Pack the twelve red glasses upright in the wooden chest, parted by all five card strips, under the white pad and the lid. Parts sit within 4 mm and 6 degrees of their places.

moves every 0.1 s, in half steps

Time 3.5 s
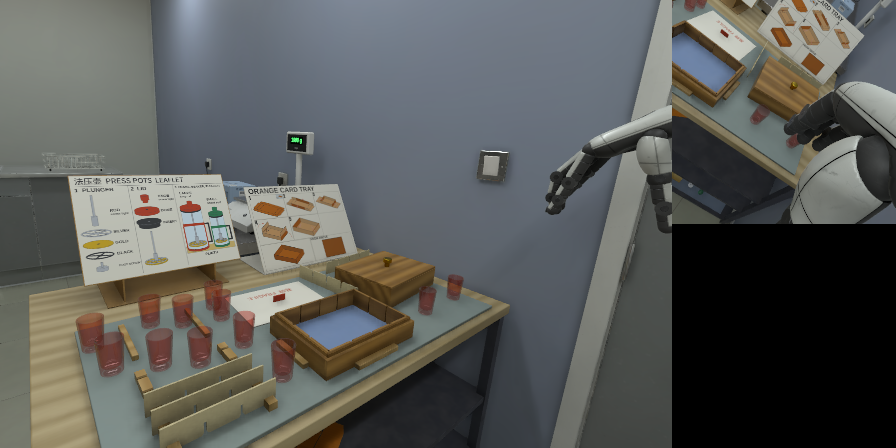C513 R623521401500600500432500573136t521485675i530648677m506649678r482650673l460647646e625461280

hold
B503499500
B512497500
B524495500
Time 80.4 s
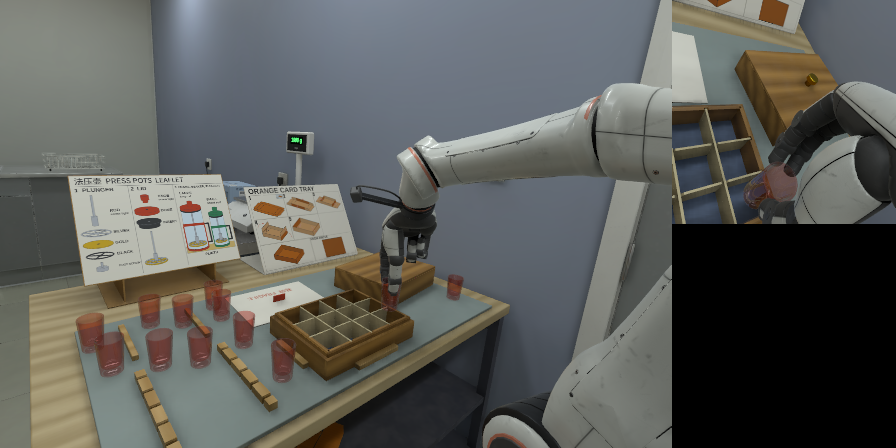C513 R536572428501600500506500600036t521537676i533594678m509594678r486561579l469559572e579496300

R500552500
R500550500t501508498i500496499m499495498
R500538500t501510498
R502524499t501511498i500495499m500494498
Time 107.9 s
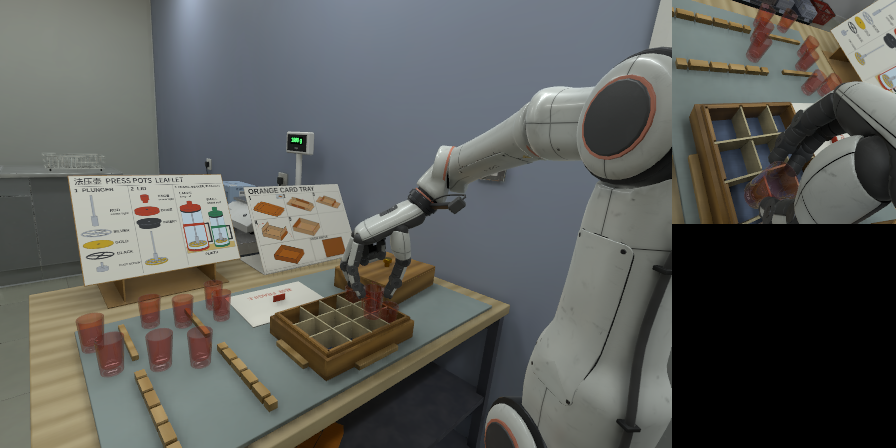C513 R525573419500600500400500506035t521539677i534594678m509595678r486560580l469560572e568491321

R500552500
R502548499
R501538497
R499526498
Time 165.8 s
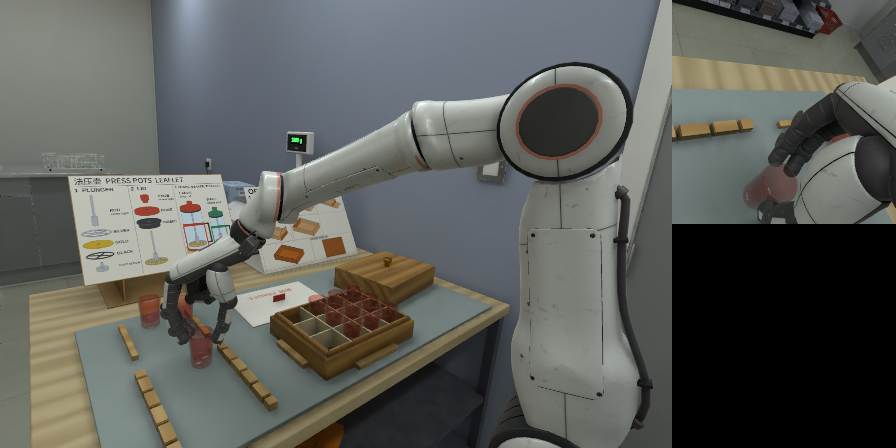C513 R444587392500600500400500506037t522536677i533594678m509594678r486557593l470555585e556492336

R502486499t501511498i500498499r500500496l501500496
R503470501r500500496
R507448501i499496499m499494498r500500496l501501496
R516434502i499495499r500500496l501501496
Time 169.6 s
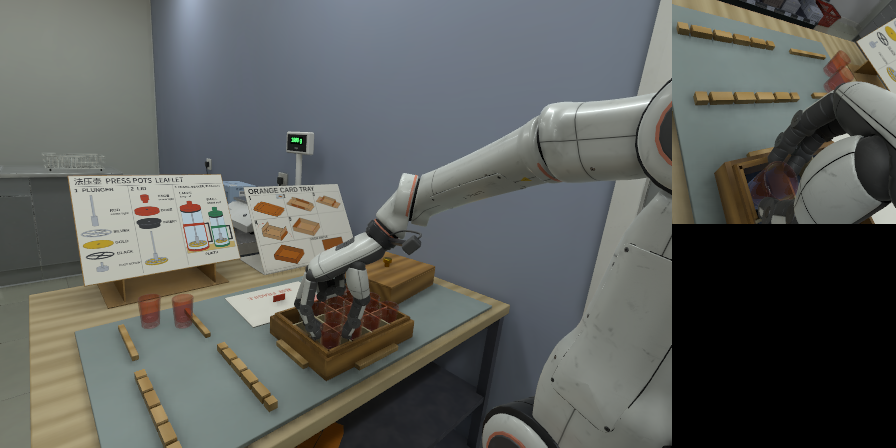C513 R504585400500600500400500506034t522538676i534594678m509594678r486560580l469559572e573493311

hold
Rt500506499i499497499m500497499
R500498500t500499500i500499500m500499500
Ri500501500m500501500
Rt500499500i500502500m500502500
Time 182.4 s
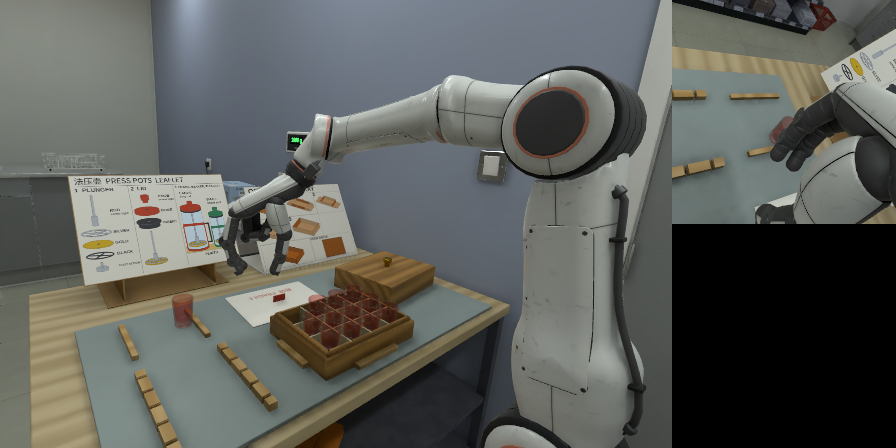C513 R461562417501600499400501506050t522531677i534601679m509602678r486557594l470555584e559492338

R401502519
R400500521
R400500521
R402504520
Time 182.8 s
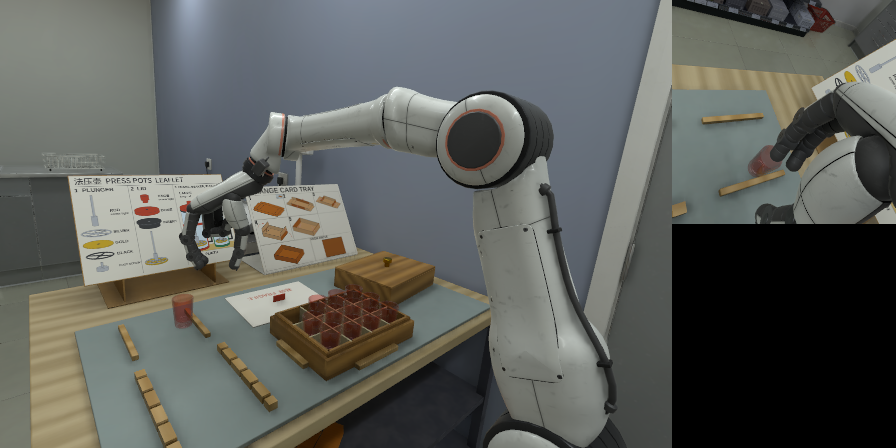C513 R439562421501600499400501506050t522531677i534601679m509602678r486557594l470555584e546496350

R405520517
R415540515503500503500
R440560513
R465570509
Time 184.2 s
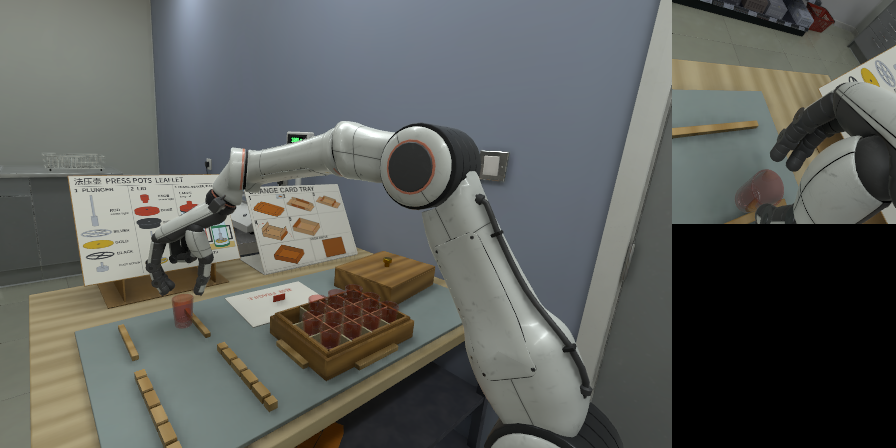C513 R421579425500600500400500506050t522531677i534601679m509602678r486557594l470555584e532505360

hold
hold
R502506499
R502516499
R502524499
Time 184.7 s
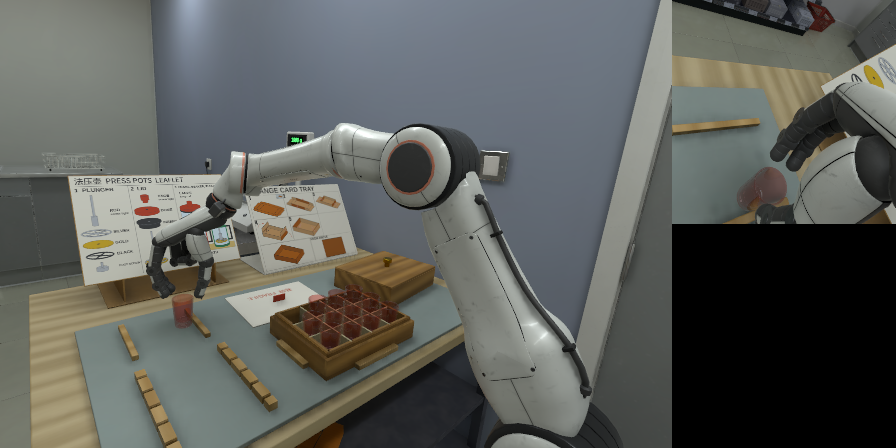C513 R421582425500600500400500506050t522531677i534601679m509602678r486557594l470555584e532505360

R502526499t500504499i500495499m500497500
R502522499t500506499i500493499m500495500
R504518498t500505500i500494500m500495500
R504508498t500503500i500496500m500495500
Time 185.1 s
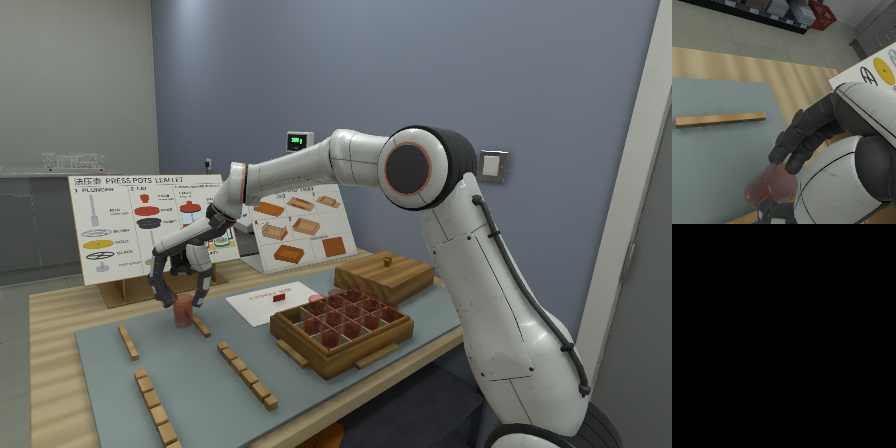C513 R421587425500600500400500506039t522536676i534595678m509597678r486557594l470555584e531505360

Rt500503500i500501500m500495500
R503498501t499499500m500495500
Rt500501500i500498500m500499500
R502496499t500506499i499495500m500498499r500500497l500500498
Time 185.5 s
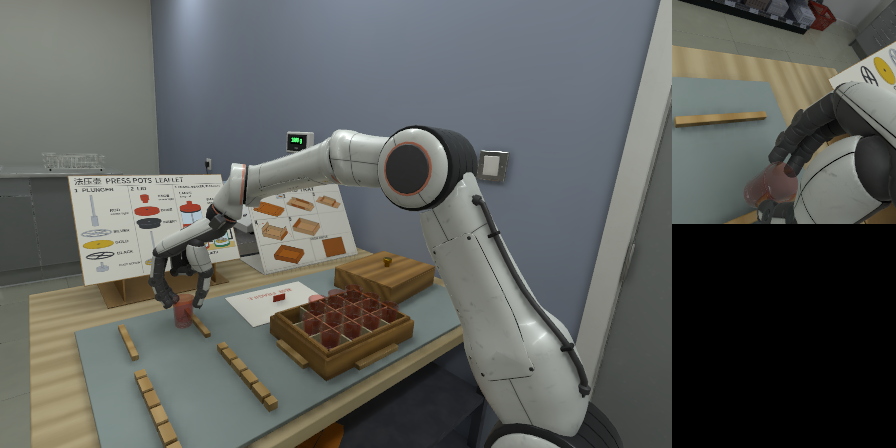C513 R421587425500600500400500506038t522535677i534595678m509594678r486557594l470555584e531505360

R502484499m500500499r500500496l501500496
R504468500m500499499r500500496
R511446500t500507499i500496499m500498499r500500496l501501496
R519430498t501508498m500497499r500500496l501501496
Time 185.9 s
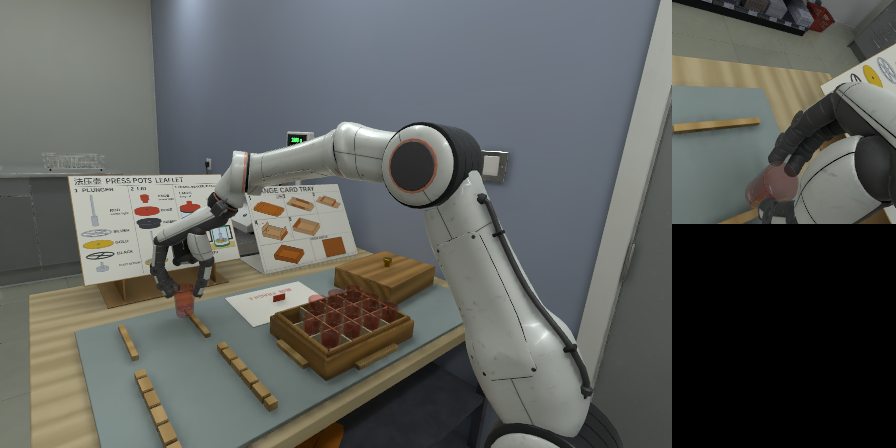C513 R423579425500600500400500506036t521537677i534594679m509594678r486557588l470556579e532504359

R536428498i500495498r500501496
R553434497t501509498m500496499r500501496l500501497
R574454494t501510498i499494498m500495498r500501496l500501497
R591470494t501511498r500501496l500501497
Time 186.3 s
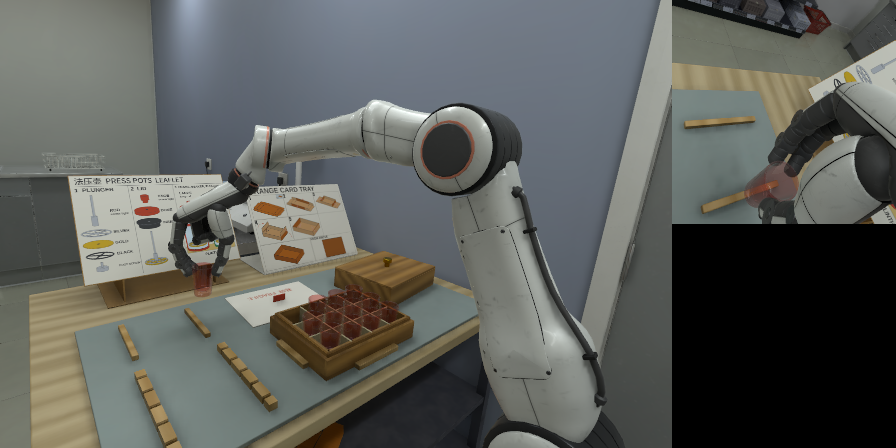C513 R435567424499600501400499506035t521538676i534594678m509594677r486558583l470558575e541499354

R600486494i499493499r499501497l500501497
R602494495t501512498m500495499r499502498
R602500493r499502498l500501499
R604500494
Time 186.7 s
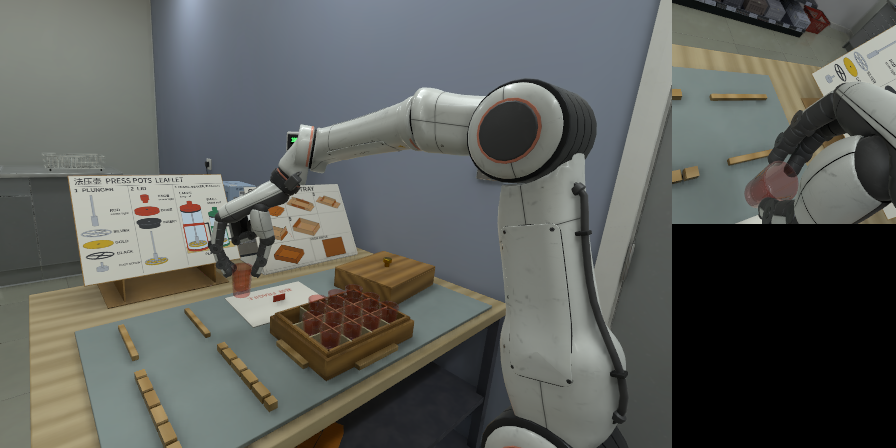C513 R457566423499600501400499506035t521538677i534594678m509594678r486560580l469559572e553494345

R603498492r500502499
R602500493
R597500493
R585500496
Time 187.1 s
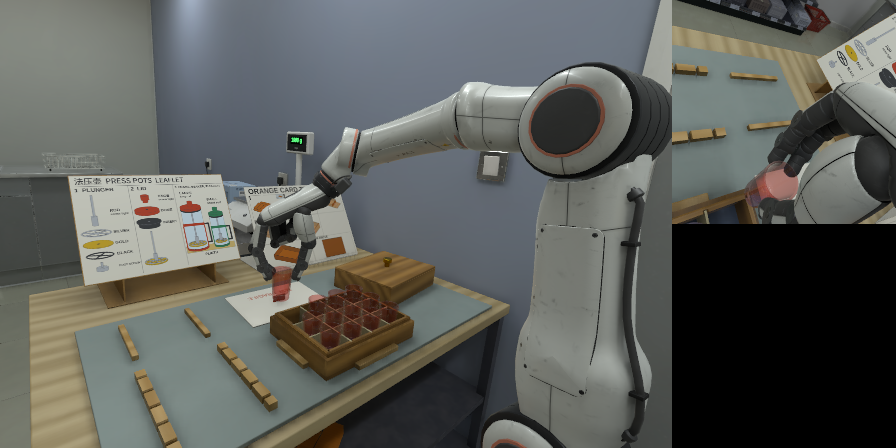C513 R479566421499600501400499506035t521538677i534594678m509594678r486561580l469559572e563491336

R562502497
R538506497
R519504498
hold
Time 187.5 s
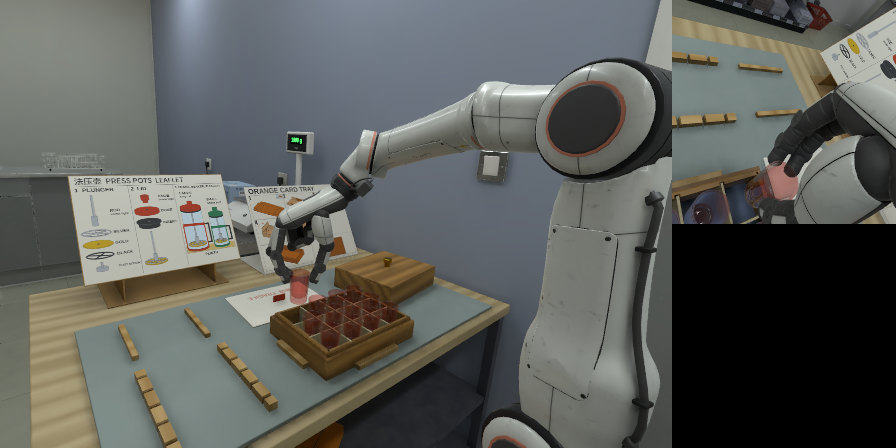C513 R486567421499600501400499506035t521538677i534594678m509594678r486561580l469559572e565491332

hold
hold
hold
R500510500
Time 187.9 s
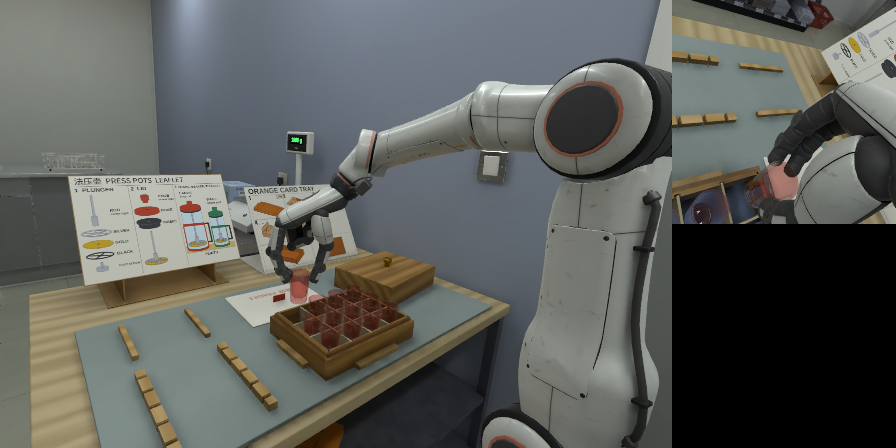C513 R486567421500600500400500506035t521538677i534594678m509594678r486561580l469559572e565491332

R500522500
R502538499t502511497
R502548499
R501554497
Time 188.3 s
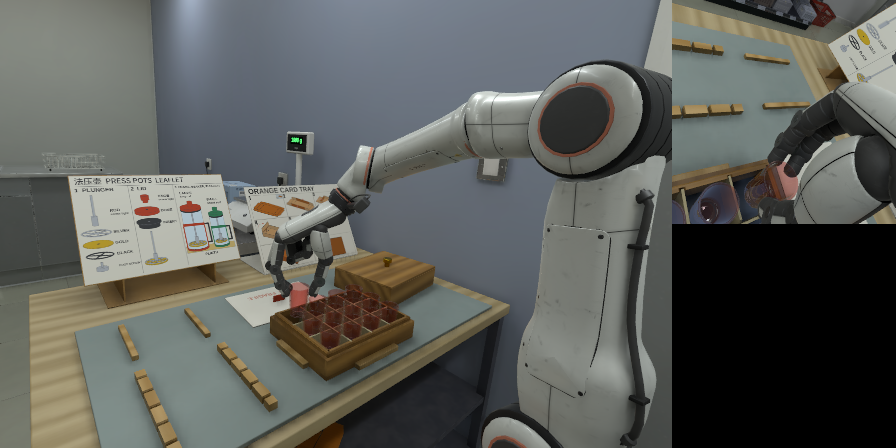C513 R486576421500600500400500506035t522538676i534594678m509594678r486561580l469559572e564491334

R501548497
R502536499
R502524499
R502516499
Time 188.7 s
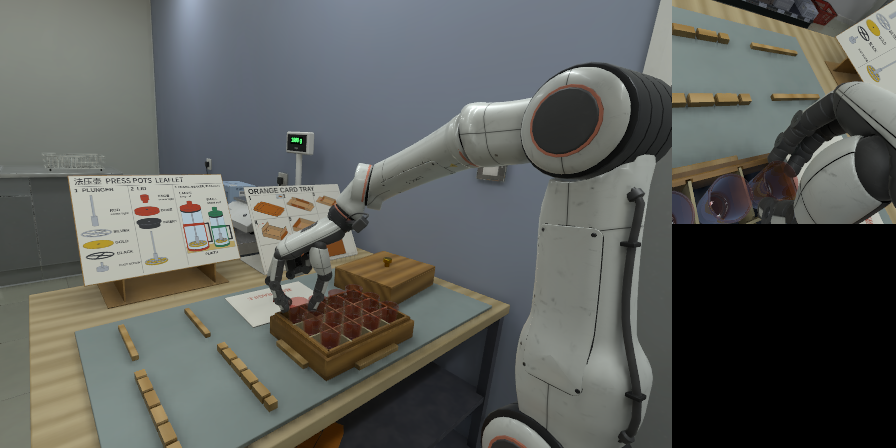C513 R486584421500600500400500506035t522538676i534594678m509593678r486561580l469559572e563491336

R502512499
R502506499
hold
hold
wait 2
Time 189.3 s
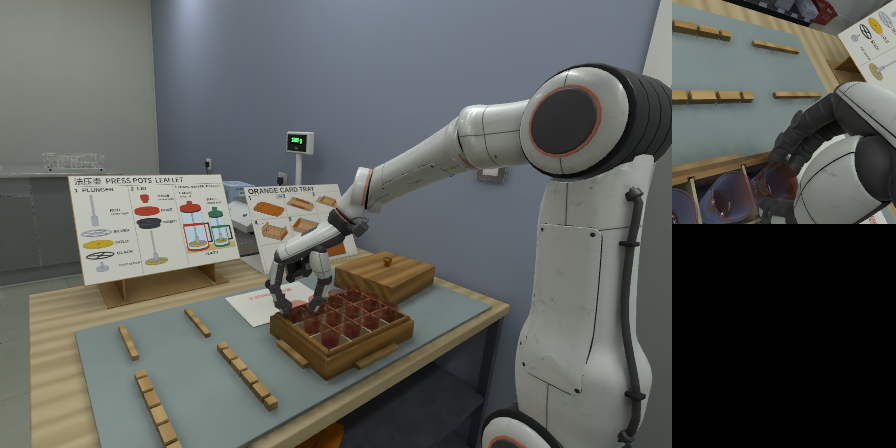C513 R486585421500600500400500506035t522538676i534594678m509593678r486561580l469559572e563491336

hold
R499498498
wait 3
Rt501506499i499496499m500498499
R502496499t499500500i500499500m500499500
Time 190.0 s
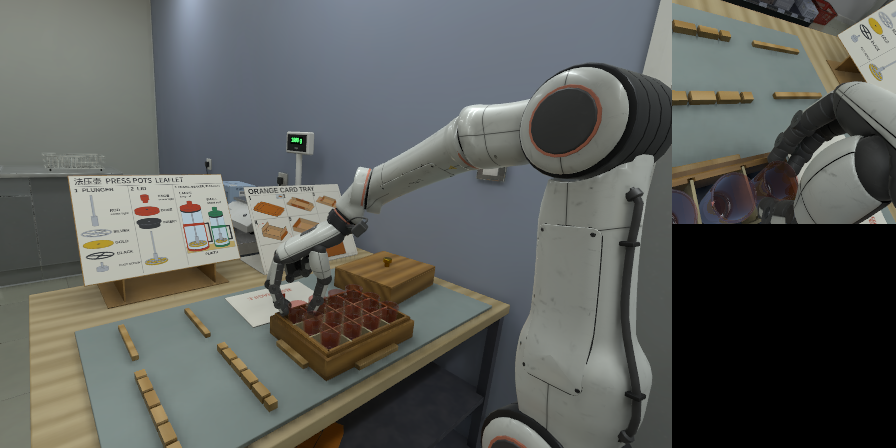C513 R485585421500600500400500506035t522537676i534594678m509594678r486561580l469559572e563491336

Rt500499500i500501500m500501500
Rt500499500i500502500m500502500
Rt500499500i500503500m500503500
Rt500498500i500503500m500503500
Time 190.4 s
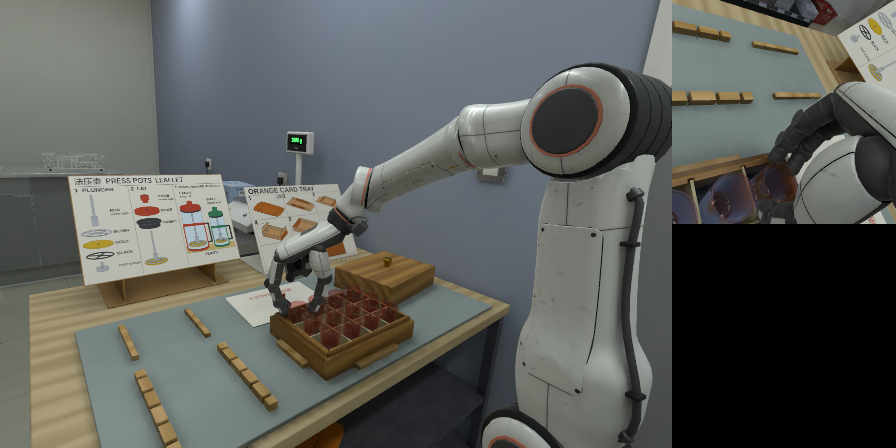C513 R485585421500600500400500506039t522535676i534596678m509596678r486561580l469559572e563491336

Rt500495500i500506500m500506500r500497504l501498504
Rr500496505l500498504
Rt500498500i499503500r500498509l501497505
R500496500r500499506l501499507
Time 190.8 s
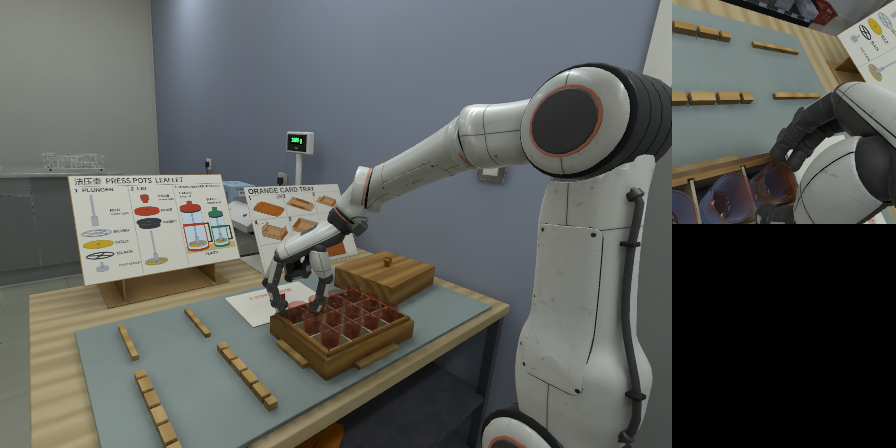C513 R485585421500600500400500506049t522531676i534602678m509602678r486557586l469556577e563491336

R500486500r500499505l501499505
R500470500t499500500r500500503l500500505
R500448504i500499500r500500503
R497434512498502501500t500502500i500496500m500497500r500500503
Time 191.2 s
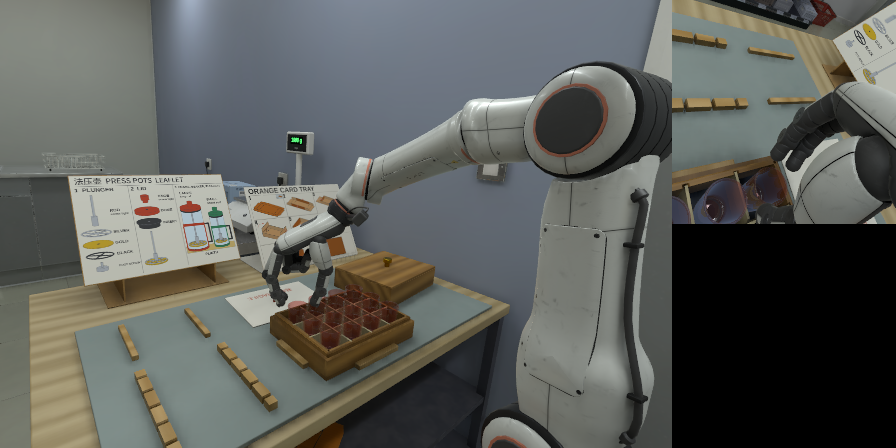C513 R485578422500600501400500506049t521531676i533602678m509602678r486557592l469556584e564491335

R491444524498510501500t500508500i500490500m500491500
R486464534500520500500t500511500i500486499m500488500
R483482542500530500500t500511500i500486499m500488500
R481490547500534500500t500510500i500494500m500495500
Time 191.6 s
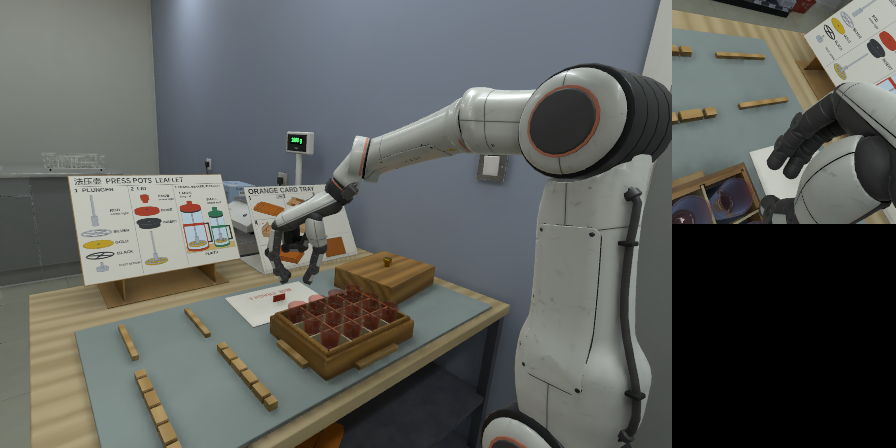C513 R482570429500600499402500520025t521542676i533587678m509589678r486557594l469556584e563491337

R478496551503534501500t500503500i500496500m500494500
R478500555503536501500t500503500
R476500556503536501500t500500499i500499500m500499500
R478502555503536501500t500505499i500497500m500499499r500501498l501500499
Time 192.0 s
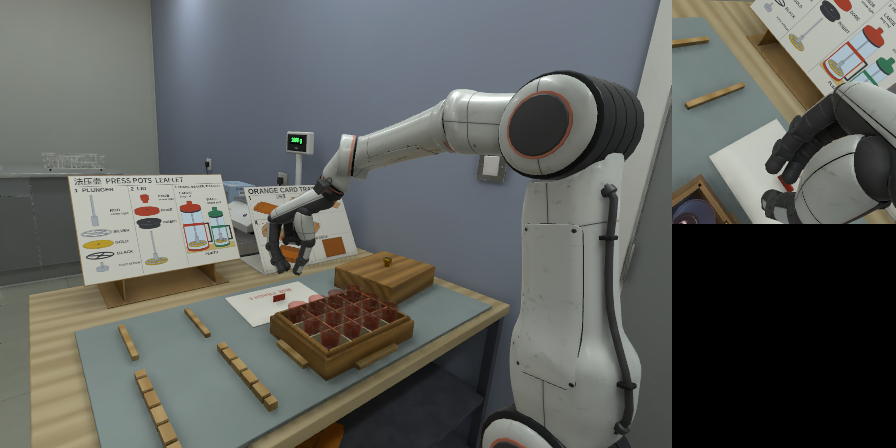C513 R477569441500600499411500545016t522547676i533584678m509584678r486557594l469556584e559492342

R480504550503536501500t500499500i500501500m500499500r500501500l501500500
R481506543503536501500t500503499i500499499m500497499r500500499
R485510535504534500500t500507498i499497498m500495498r500500496l500501497
R488514533504532500500t501511498i499495499m499495498l501500496
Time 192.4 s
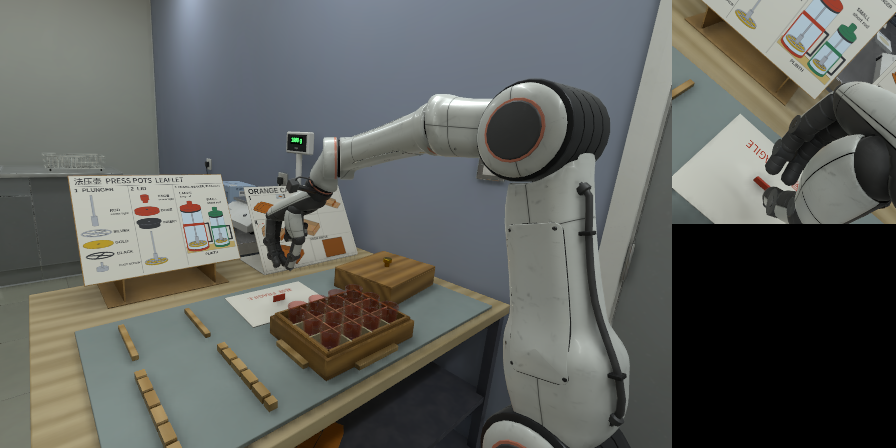C513 R473571451500600499426500568009t522551675i533582677m509581677r486557592l470556583e556493346

R485530537503526501500t501508498r500500496l501501496
R481548543502520499500i500498500r500500496l501501497
R485566537502510499500t499491503i501505501m501505502r500500503l500499503
R491574524r500498504l499500504
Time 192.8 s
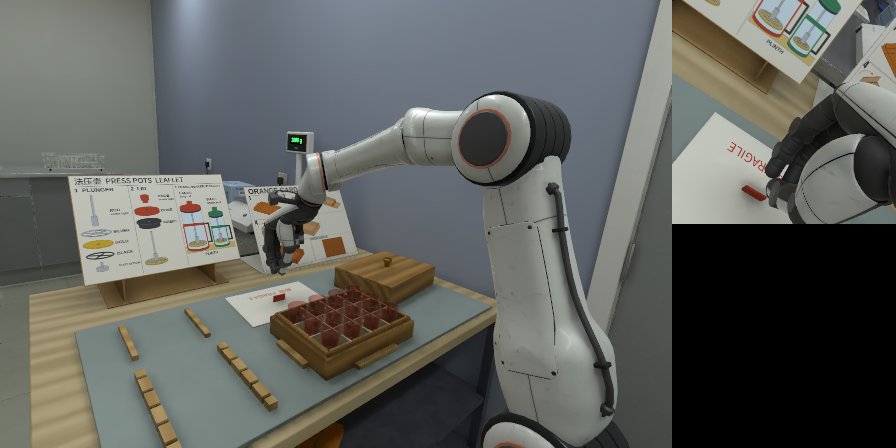C513 R469581459500600499437501578001t522557674i533579677m508579676r486557588l470556580e551496353

R498562510i501504501
R501540502r500500503l500500502
R502518499
hold
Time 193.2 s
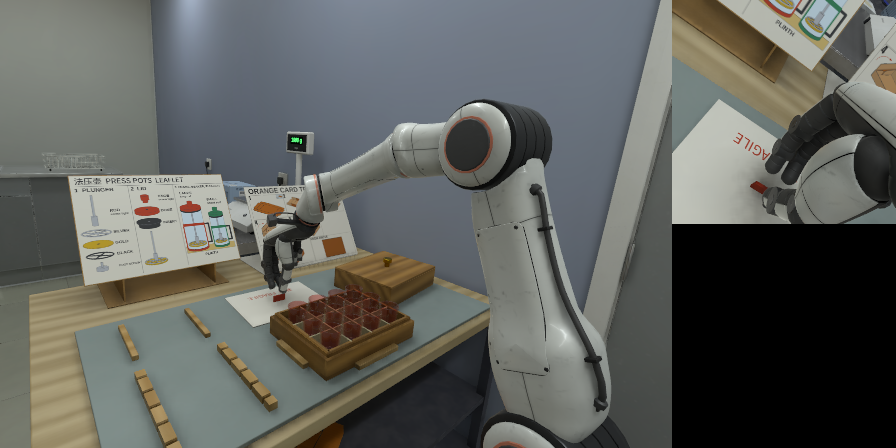C513 R469591461500600500437500578013t522549677i534584678m509583678r486556593l470556584e549497356

Rr499501501
hold
R502500499
R502510499
